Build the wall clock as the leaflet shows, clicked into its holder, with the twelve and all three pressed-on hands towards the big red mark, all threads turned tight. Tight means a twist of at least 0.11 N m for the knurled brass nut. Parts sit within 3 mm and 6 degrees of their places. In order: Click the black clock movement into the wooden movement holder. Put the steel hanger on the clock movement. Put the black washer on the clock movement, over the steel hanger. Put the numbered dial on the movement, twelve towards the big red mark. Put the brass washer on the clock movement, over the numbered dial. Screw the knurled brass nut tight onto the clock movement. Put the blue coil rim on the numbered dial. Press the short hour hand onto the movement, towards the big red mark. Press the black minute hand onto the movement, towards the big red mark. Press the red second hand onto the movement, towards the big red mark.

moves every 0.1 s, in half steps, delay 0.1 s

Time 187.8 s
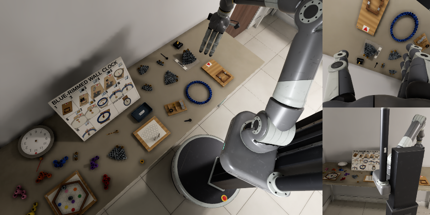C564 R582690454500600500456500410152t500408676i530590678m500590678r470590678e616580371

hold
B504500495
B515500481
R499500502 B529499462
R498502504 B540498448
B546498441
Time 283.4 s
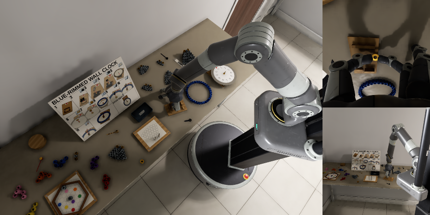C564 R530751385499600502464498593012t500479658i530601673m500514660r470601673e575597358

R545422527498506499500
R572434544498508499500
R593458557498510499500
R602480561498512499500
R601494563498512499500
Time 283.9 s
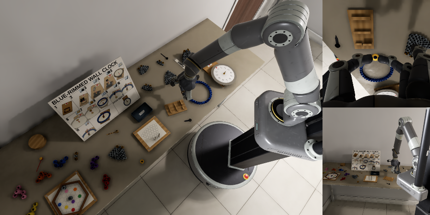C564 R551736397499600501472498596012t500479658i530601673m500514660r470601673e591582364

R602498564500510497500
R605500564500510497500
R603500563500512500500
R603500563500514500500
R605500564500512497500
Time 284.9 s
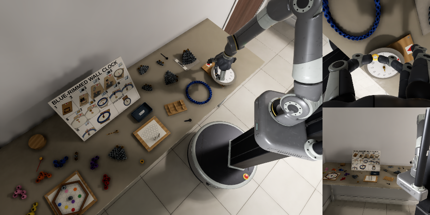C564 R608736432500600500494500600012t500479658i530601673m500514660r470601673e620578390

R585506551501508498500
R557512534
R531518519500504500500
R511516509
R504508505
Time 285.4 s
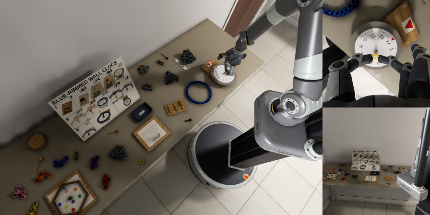C564 R622740441500600499498501600012t500479658i530601673m500514660r470601673e627581398

hold
hold
hold
R500514500504500495500
R501526498508500493500
R498528499
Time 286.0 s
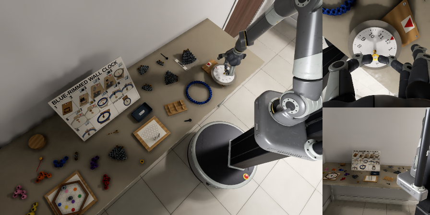C564 R622742441502600502498498600012t500479658i530601673m500514660r470601673e623583399

R498524499501500498500
R500520500
R498514499
Rt500503499i500499501m500495498
hold
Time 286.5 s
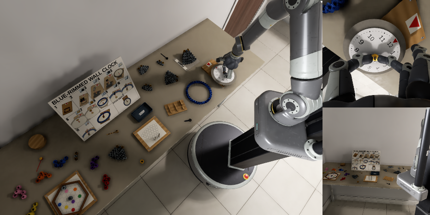C564 R622748441503600503498497600010t500479658i530601673m500513660r470601673e622587402

R500500500
hold
Ri500500499
R500506500
R500512500
hold
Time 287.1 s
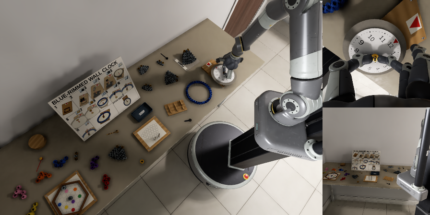C564 R622749441503600503498497600010t500479658i530600674m500513660r470601673e622588403

hold
hold
R500502500
Rm500496498
R500500500t500501500m500499500
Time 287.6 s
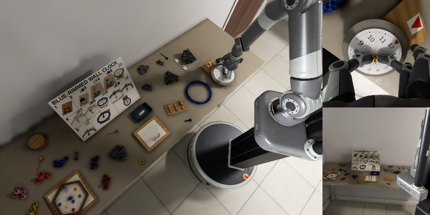C564 R622749441503600503498497600010t500479658i530600673m500513660r470601673e622588403

R500498500t500499500m500501500
R500494500t500497500m500502500
R500488500t500496500m500504500
R500474500t500495500m500505500
R502462501499500502500t500495500i500512493m500509500r500512493
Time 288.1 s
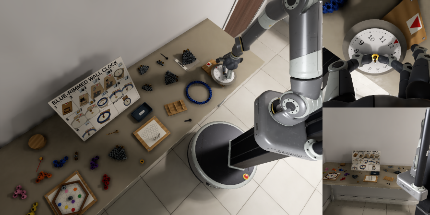C564 R622747441503600503498497600015t500477658i530600673m500515660r470601673e622585401

R501458498496500505500t500497500i500515491r500516490
R503460500495500506500t500499500i500515490r500516489
R500476500i500512492r500513490
Ri500509493m500501500r500509493
Ri500507495r500506495
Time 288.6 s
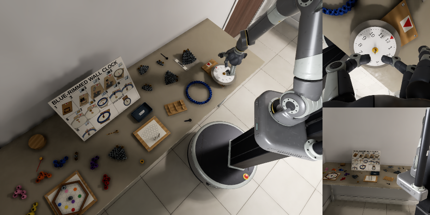C564 R622738441500600501498499600027t500474658i530620661m500523660r470620661e627580397

hold
R500496500t500501500m500499500
R495484494500496500500t500504499i500502498m500495498r500499501
R484472482500488500500t500502500i500503497m500498500r500501499
R462474458500476500500t500504498i500501499m500494497r500498502
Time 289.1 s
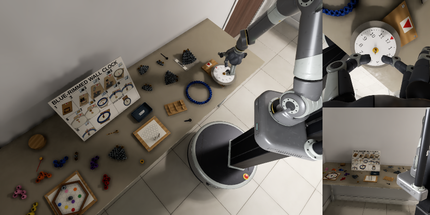C564 R621736440500600501496499600023t500475657i530621660m500521659r470624658e627578393

R439482435500464500500t500500501i500505496m500501501r500501499
R426492420500454500500t500500501
R419498412500448500500i500503497
R417500408500444500500
R416500409502442501500
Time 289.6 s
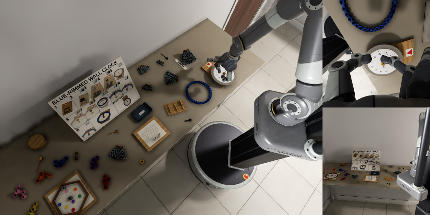C564 R603733420499600501457499590022t500476658i530625657m500521660r470624657e620573381

R416500409502440501500
R416500409500436500500
R416500409499434502500
R417500411499434502500
R417500411500432503500
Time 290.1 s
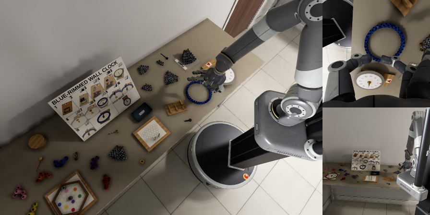C564 R579733395498600502413498549022t500476658i530624657m500522660r470624657e610572370

R418500411500432503500
R416500409499432502500
R416500409499430502500
R417500411498430503500
R417500411498430503500
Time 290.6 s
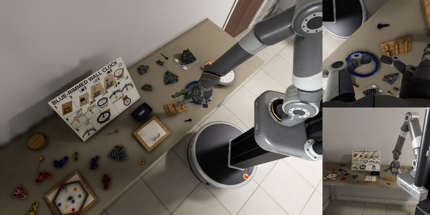C564 R556733370496600500401497483022t500476658i530624657m500522660r470624657e601575362

R416498412499430502500
R415500411499430502500
R416500409498430503500
R417500411498430503500
R416500412498432503500
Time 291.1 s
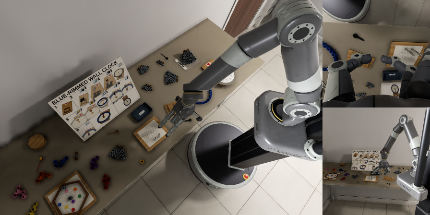C564 R531732342497600496440495420022t500476658i530624657m500522660r470624657e589583359

R415500411497434500500
R415500411497436500500
R416500409499436502500
R416500409498438503500
R416500409496440502500
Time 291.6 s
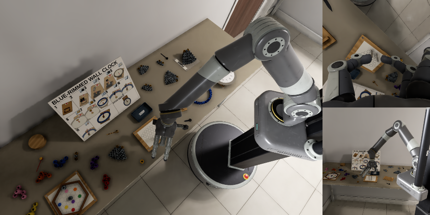C564 R509732319500600493492493401022t500476658i530624657m500522660r470624657e574598355

R416502412497444500500
R418510413499448502500
R430530423499454502500
R447550444499460502500
R468550470499472502500
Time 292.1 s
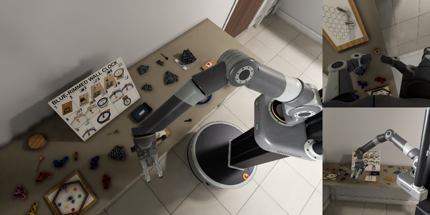C564 R488739295505600493544491411022t500476658i530625657m500522660r470624657e560621342

R487538490499484504500
R498520499499492504500
hold
hold
hold
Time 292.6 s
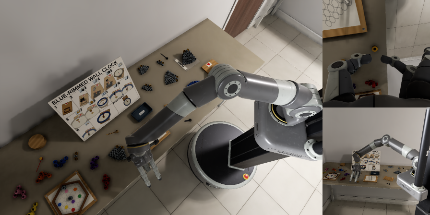C564 R486744294504600493551491415022t500476658i530625657m500522660r470624657e558626340

R501518498
R501540498
R502552501
R500548503
R502536501
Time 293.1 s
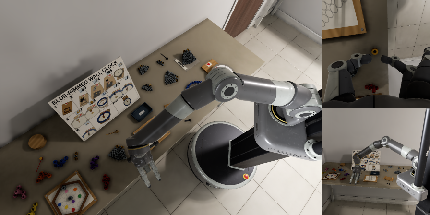C564 R486754294504600493551491415022t500476658i530625657m500522660r470624657e557632340

R502526501
R500512500
hold
hold
R500500500t500505500m500496500
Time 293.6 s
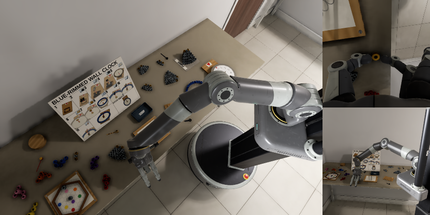C564 R486757294504600493551491415022t500476658i530625657m500522660r470624657e556634339

R500502500t500506500m500495500
R500502500m500495500
Rt500504500m500495500
Rt500499499m500497499
R500502500t500502497i500496504m500493496r500496504
Rt500504496i500493506m500490494r500493506
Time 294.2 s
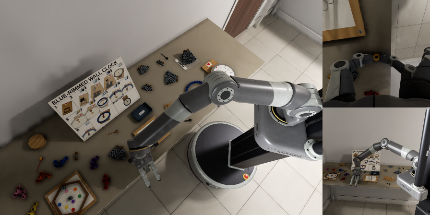C564 R486758294504600493551491415014t500480658i530624657m500518661r470624657e556635339

Rt500506496i500493506m500490494r500493506
Rt500507497i500492506m500489495r500492506
Ri500492506r500492506
Ri500492506r500492506
Ri500492505r500492505
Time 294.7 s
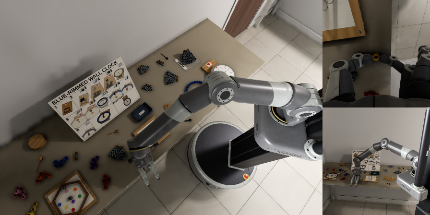C564 R486758294504600493551491415014t500480658i530613666m500517660r470613666e556635339

R500498500i500492505r500492505
R500484500i500493504m500489494r500492505e501494508
R502466501i500492504r500492505
R507440508
R516418515i500494503r500497501
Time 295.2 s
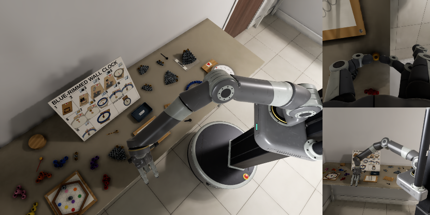C564 R486753294504600493551492415014t500480658i530601673m500517660r470601674e557629341

R535412537498502499500i500494503
R553422559500504497500r500499500
R570444577501504498500i500497501r500497501
R579468584501504498500
R584486588500504497500r500496502
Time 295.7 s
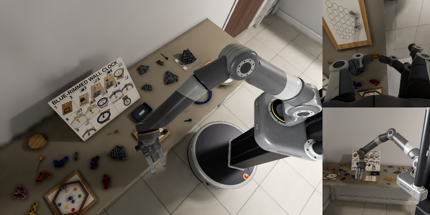C564 R500733309503600493549492413014t500480658i530594676m500517660r470598675e569605356

R584496591500504497500
R584502591500506497500
R584502591
R582500589501504498500
R584500588501506498500
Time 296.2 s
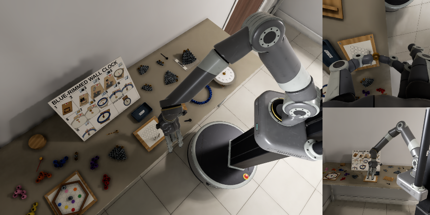C564 R523732333503600492546491411014t500480658i530594676m500517660r470595677e584592371

R584500588500506500500
R582500589498504499500
R584500591500504497500
R582500589501506498500
R582500587501506498500
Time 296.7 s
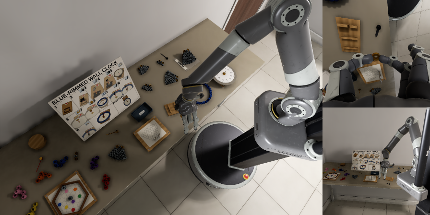C564 R546732358503600492541491409014t500480658i530594676m500517660r470594677e602583382

R584500588501504498500
R582500589501504498500
R582500589501506498500
R582500589500506500500
R583500589500506500500
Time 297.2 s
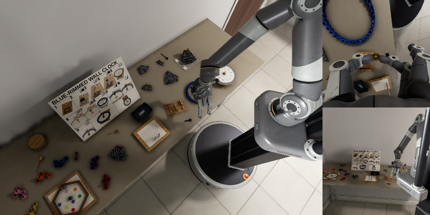C564 R571732385502600492536491407014t500480658i530594676m500517660r470594677e620578390

R584500588
R582500587501504498500
R581500588501506498500
R582498589
R584500588501504498500
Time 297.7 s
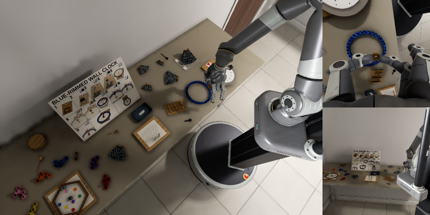C564 R592732407502600491532491406014t500480658i530594676m500517660r470594677e639578397

R582500589501506498500
R581500588
R581500585500504500500
R574504578
R564508567501502498500
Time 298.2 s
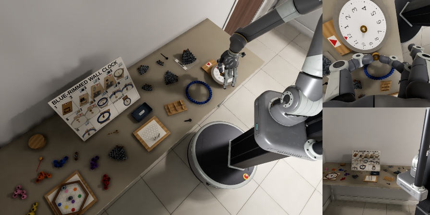C564 R615732431502600491529491405014t500480658i530594676m500517660r470594677e656581403

R541516545501502498500e527520521
R518522522
R507516508
R499506502
hold
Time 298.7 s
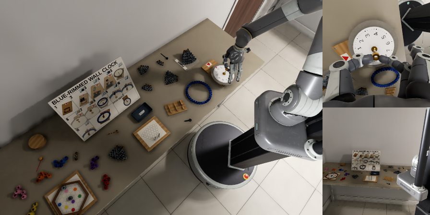C564 R622737440502600491528491404014t500480658i530594676m500517660r470594677e659585407

R500500500
hold
hold
hold
R500516500
R500534500503502500500
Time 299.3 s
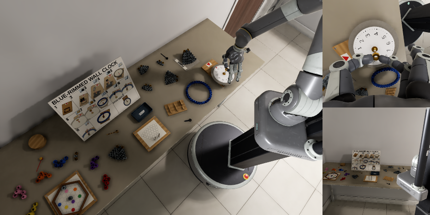C564 R622738440502600492528491404014t500480658i530594676m500517660r470594677e659586408

R500538500
R498532499502500501500
R500522500
R500516500
hold
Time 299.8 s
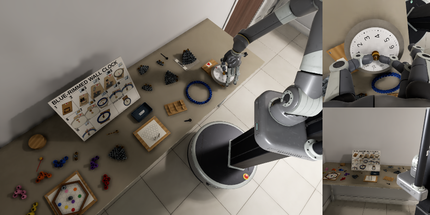C564 R622746440502600493527493404014t500480658i530594676m500517660r470594677e657591412

hold
hold
hold
hold
R498502499498516499500
R498504499498536499500
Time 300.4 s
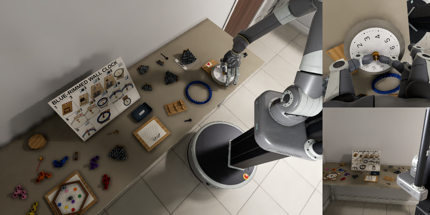C564 R622746440502600492523492403014t500480658i530594676m500517660r470594677e656591412

R500504500498568499500
R500504500497596500500
R498504499499610502500
R498504499500614500500
R498502499500612500500
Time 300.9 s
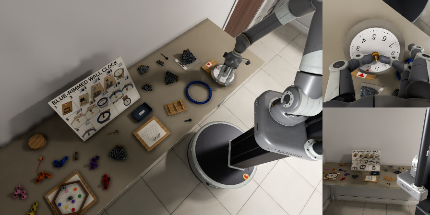C564 R622746440495600493440491420014t500480658i530594676m500517660r470594677e653589410

R498502499500612500500
R498504499500612500500
R498504499500612500500
R498502499499612502500
R498502499499612502500
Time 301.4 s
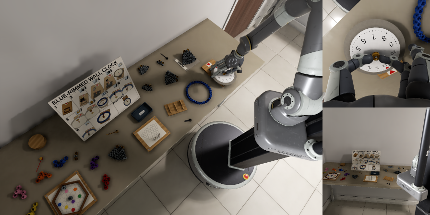C564 R622747440491600502401491515014t500480658i530594676m500517660r470594677e644585407

R498504499500612500500
R498502499500612500500
R498502499500612500500
R498502499500612500500
R498502499500612500500
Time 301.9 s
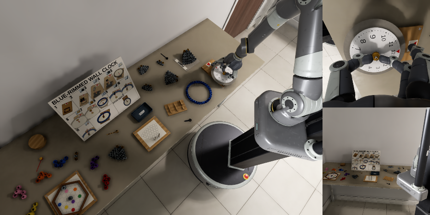C564 R622747440497600508466491594014t500480658i530594676m500517660r470594677e628584402

R498504499500612500500
R498504499500612500500
R498504499500612500500
R500504500500612500500
R500504500500612500500
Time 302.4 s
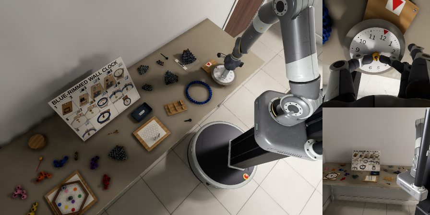C564 R622747440505600506566492574014t500480658i530594676m500517660r470594677e606589394

R500504500500612500500
R498504499500612500500
R498504499498612499500
R500504500498610499500
R500504500501610498500
